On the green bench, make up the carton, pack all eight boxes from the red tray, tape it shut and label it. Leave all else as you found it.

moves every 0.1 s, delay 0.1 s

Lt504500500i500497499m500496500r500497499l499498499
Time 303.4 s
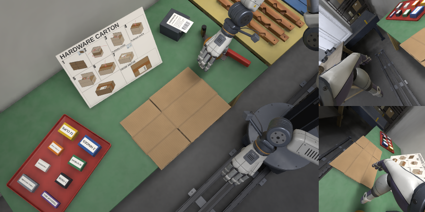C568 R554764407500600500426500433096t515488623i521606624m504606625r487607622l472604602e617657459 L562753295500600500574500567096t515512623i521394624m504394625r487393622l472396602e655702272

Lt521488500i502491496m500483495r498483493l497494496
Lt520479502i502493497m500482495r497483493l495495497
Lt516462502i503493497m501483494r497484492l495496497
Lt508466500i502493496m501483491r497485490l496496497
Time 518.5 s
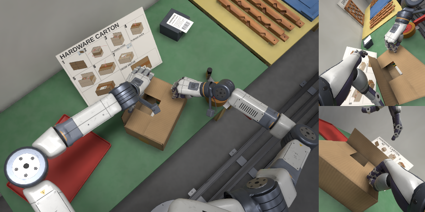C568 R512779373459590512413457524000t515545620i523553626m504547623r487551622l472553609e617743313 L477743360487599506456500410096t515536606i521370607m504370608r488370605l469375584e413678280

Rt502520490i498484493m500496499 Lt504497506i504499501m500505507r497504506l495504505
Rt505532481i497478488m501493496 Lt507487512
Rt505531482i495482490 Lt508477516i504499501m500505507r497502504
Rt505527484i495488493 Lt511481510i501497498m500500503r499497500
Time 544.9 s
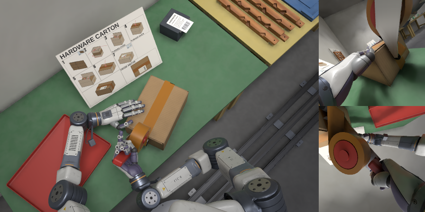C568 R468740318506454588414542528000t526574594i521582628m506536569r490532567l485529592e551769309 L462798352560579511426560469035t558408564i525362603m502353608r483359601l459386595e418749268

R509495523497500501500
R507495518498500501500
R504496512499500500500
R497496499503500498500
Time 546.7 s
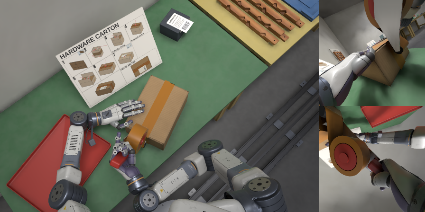C568 R466737315508460591412541525000t526574594i522583628m505537569r490532565l485528591e545769307 L462798352561579511427561470035t557408564i525361603m503353608r483359601l459386595e418749268

Rm501502493
Rm500501492
R498494503m500501491 L499507500
R496482505499500499500 L499495500
R497471511499501499500 L499484500t498501502m502502501
R500466517499501499500 L499476500t499501502m504500500r500506505
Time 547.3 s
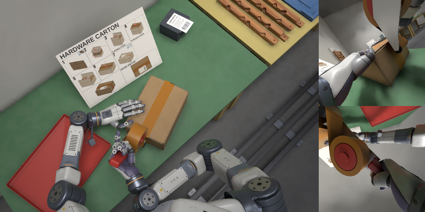C568 R466735315508460591412541525000t526574594i522583628m506537568r490532565l485528591e543769307 L462797352560579511426560469035t558408564i525362604m503354609r483360602l459386595e417749267

R509470528 L500477499t499500501m506495496
R519478543500500499500e524486527 L501486499m502497498
R528488556e543486531 Lm499499499
R532494561e553485528 Lm498500500
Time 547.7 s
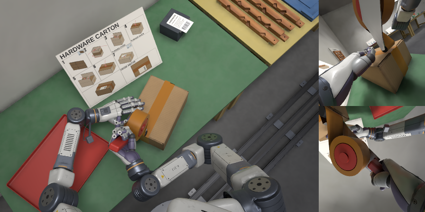C568 R469722327508461592413543526000t526574594i522583628m506537568r490532565l485528591e545764314 L461788352558581509425557467034t556408566i526363605m507355609r483367608l459386595e412746264

R533497563500500500500e559483524
R532498562e559481519
R532499562e558479515 L500500499
R533500562e556476511
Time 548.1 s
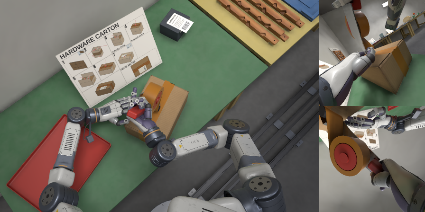C568 R482720354508461592413543526000t526574594i522583628m506537568r490532565l485528591e568757324 L462788352558581509425557467034t555408566i526363605m505355609r483367608l459386595e412746264

R533500562e551475507
R533500563e546475504
R530500556e536479502
R525500545e527483501
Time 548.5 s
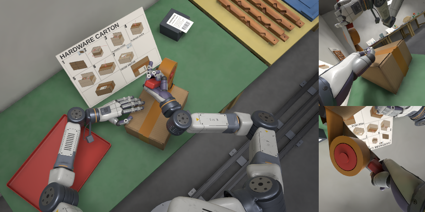C568 R496720380508461592413542526000t526574594i522583628m506537568r490532565l485528591e590747327 L462788352558581509425557467034t555408566i526363605m505355609r483367608l459386595e412746265

R515500529
R506499513
R501499503
hold
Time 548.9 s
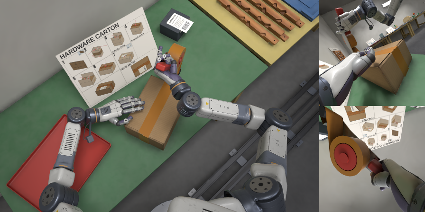C568 R503721393508461592413542526000t526574594i522583628m506537568r490532565l485528591e597743328 L462788352558581509425557467034t555408566i526363605m505355609r483367608l459386595e412746265

hold
hold
hold
R500499498
R500498497 L500499498
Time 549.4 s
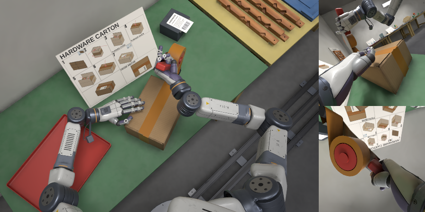C568 R503721393508461592413543526000t526574594i522583628m506537568r490532565l485528591e597743328 L462789352558581509425557467034t555408566i526363605m505355609r483367608l459386595e412746265

hold
hold
hold
hold
R501494499e501494500 L500495500e499493501
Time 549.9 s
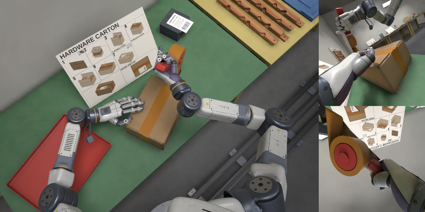C568 R503720393508461592413543525000t526574594i522583628m506537568r490532565l485528591e597743328 L462788352558581509425557467034t555408566i526363605m505355609r483367608l459386595e412746264

R500486499e501486500 L500487499e499485501
R500478499e500479500 L500479499e499479500
R500476499e500477500 L500478499e500478500
R500479499e500478500 L500480499e501479500
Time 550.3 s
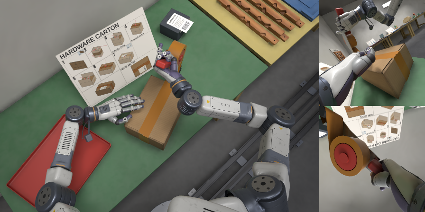C568 R503714393508461592413543526000t526574594i522583628m506537568r490532565l485528591e597738328 L462782352558581509425557467034t555408566i526363605m505355609r483367608l459386595e411741264

R500486500e500484500 L500486500e501485500
Re500494499
hold
hold
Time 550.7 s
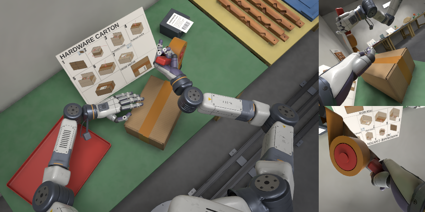C568 R503710393508461592413543526000t526574594i522583628m506537568r490532565l485528591e597731327 L462777352558581509425557467034t555408566i526363605m505355609r483367608l459386595e412735264

hold
L500499499
R501498500500500500500 L500499498
R509500504494502505500 L499499487500497502500
R519503510486505512500 L497498472499494504500
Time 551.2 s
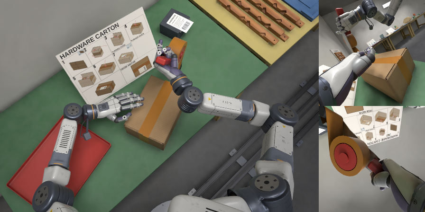C568 R503710393508461592413543525000t526574594i522583628m506537568r490532565l485528591e597732327 L462777352558581509425557467034t555408566i526363605m505355609r483367608l459386595e411735264

R524504512482507517500 L496496456499491505500
R526504513481508518500 L495495446500489506500e459493437
R527507512479509518500 L495495439500487507500e460484432
R529511511477510520500 L495494431499486508500e463474429
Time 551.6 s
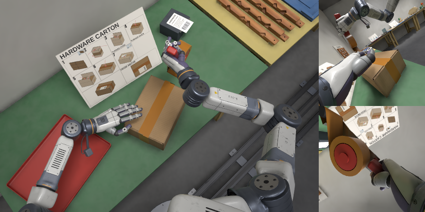C568 R513713398522487597408529525000t526574594i522583628m506537568r490532565l485528591e600731326 L460777336550585515425551457034t555408566i526363605m505355609r483367608l459386595e397735244

R529515509476511522500 L496493426499485508500e468464428
R528518505477512522500 L496493427499485508500e475456434
R527519502477513522500 L496493431499486508500e482452443
R526522498476514522500 L498494444499488506500e490461455
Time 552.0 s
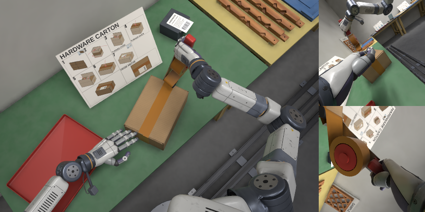C568 R526721402534528590406509533000t526574594i522583628m506537568r490532565l485528591e603731325 L456775307534591523431541440034t556408566i526363605m505355609r483367608l459386595e383720214

R526525496475515522500 L499496458499491504500
R525526493475516522500 L500498478
R524526490476517522500
R523526487476517522500 L500500500500500500500
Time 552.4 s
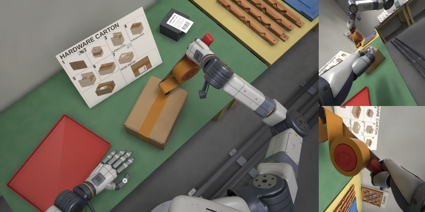C568 R537732399536566566414495552000t526574594i522583628m506537568r490532565l485528591e606734321 L455773289525593526437536431034t555408566i526363605m505355609r483367608l459386595e381708199

R523527484476518521500
R522526481475519520500
R521525478476519520500
R521525476476520520500
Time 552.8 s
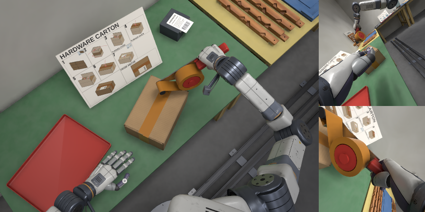C568 R546745391524592530433493574000t525574594i522583628m506537568r490532565l485528591e610738315 L455773289525593527437536431034t555408566i526363605m505355609r483367608l459386595e381708199

R521526474476521519500
R520525473476522518500
R520524470476522518500
R519523469476522517500
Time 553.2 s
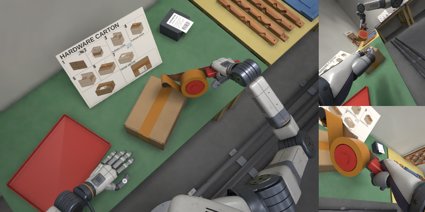C568 R554757379500600493459507591000t525574594i522583628m506537568r490532565l485528591e614743306 L455773289525593526437536431034t556408566i526363605m505355609r483367608l459386595e381708199

R519522468476522516500
R520522466476523516500
R520521465477523515500
R520522463476524515500
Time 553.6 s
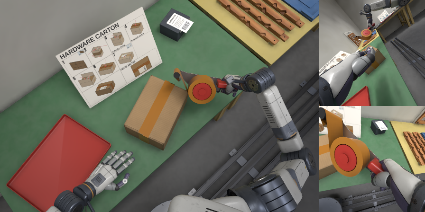C568 R560765367474591467482529594000t525574594i522583628m506537568r490532565l485528591e616750293 L455773289525593526437536431034t555408566i526363605m505355609r483367608l459386595e381708199

R520521461476524514500
R520521460477524513500
R520521458478524513500e506504451
R520523455477524513500e506501446
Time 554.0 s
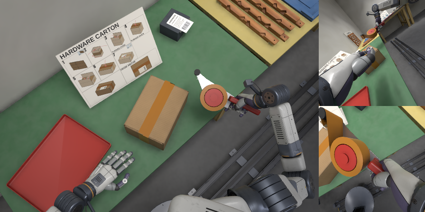C568 R568775348439565455508562578000t525574594i522583628m506537568r490532565l485528591e615757275 L455773289525593526437536431034t555408566i526363605m505355609r483367608l459386595e381708199

R520524454478524512500e497503446
R517522458481521510500
R512517466485516507500e496498462
R506510481492509504500e501495478
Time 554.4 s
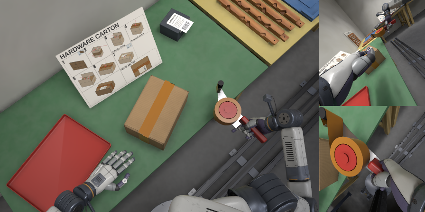C568 R575784330415539464518585550000t525574594i522583628m506537568r490532565l485528591e614758253 L455773289525593527437536431034t555408566i526363605m505355609r483367608l459386595e381708199

R502503494
hold
R500499501501499500500
hold
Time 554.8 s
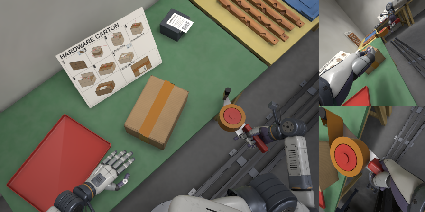C568 R577786325411533468519589541000t525574594i522583628m506537568r490532565l485528591e615757247 L455773289525593526437536431034t556408566i526363605m505355609r483367608l459386595e381708199

hold
hold
R500499500502500501500
hold
R500499500502500500500
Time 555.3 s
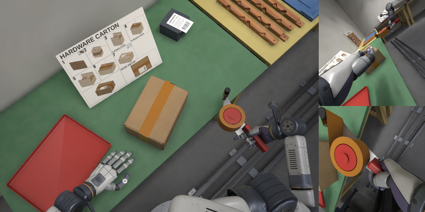C568 R577786325411533467518589541000t525574594i522583628m506537568r490532565l485528591e615757248 L455773289525593526437536431034t555408566i526363605m505355609r483367608l459386595e381708199

hold
hold
B501497502
B503488509
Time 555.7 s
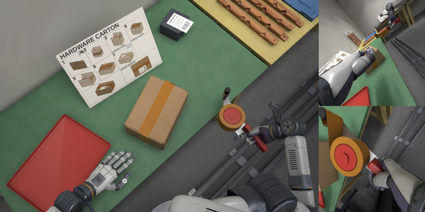C568 R577786325411533467518589542000t525574594i522583628m506537568r490532565l485528591e615757247 L455773289525593526437536431034t555408566i526363605m505355609r483367608l459386595e381708199

R500499501 B507475519
B511463529
B513452536
B513445541
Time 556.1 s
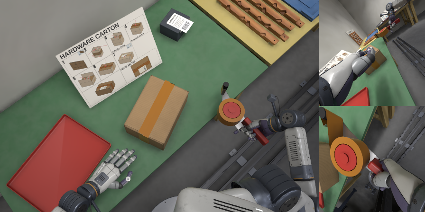C568 R578786334413533463516589543000t525574594i522583628m506537568r490532565l485528591e621757259 L459773291523593528441537428034t556408566i526363605m505355609r483367608l459386595e390708198

B513440544
B511440545
B508443543
B506449538
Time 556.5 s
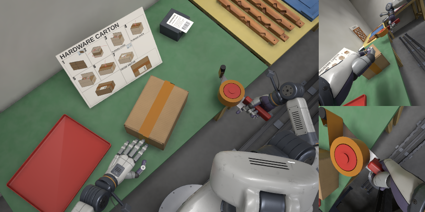C568 R584786358419533452510589544000t525574594i522583628m506537568r490532565l485528591e635757288 L471773300519593531451536421034t555408566i526363605m505355609r483367608l459386595e415708198

B503458531
B501468524
R499498498 B501481515
hold
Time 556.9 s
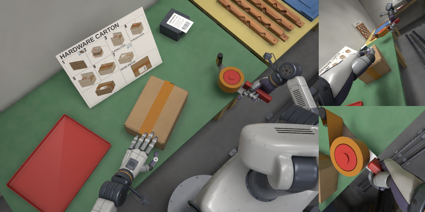C568 R587787374424533444505589545000t525574594i522583628m506537568r490532565l485528591e645757310 L481773305516593532459536416034t555408566i526363605m505355609r483367608l459386595e435708197

hold
hold
hold
hold
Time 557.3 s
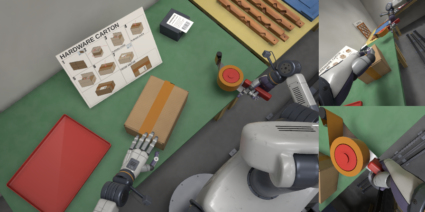C568 R586786375425533443505589545000t525574594i522583628m506537568r490532565l485528591e646757312 L481773304516593533460536416034t555408566i526363605m505355609r483367608l459386595e436708197

hold
hold
hold
R500513499
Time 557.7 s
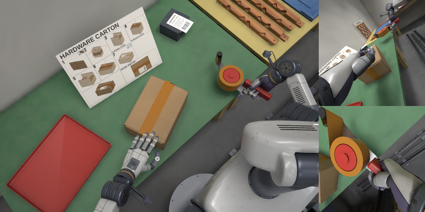C568 R587786375425533443505589545000t525574594i522583628m506537568r490532565l485528591e646757312 L481773305516593532459536416034t556408566i526363605m505355609r483367608l459386595e436708197

R500529499
R501537499
R500537500
R500529500
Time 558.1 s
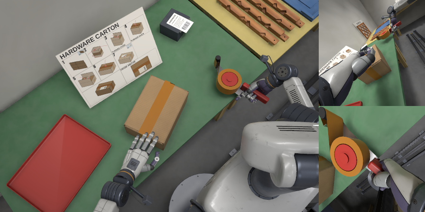C568 R587796375425533443505589545000t525574594i522583628m506537568r490532565l485528591e644758311 L481773305516593532459536416034t555408566i526363605m505355609r483367608l459386595e436708197

R500519499
R500509499
hold
hold
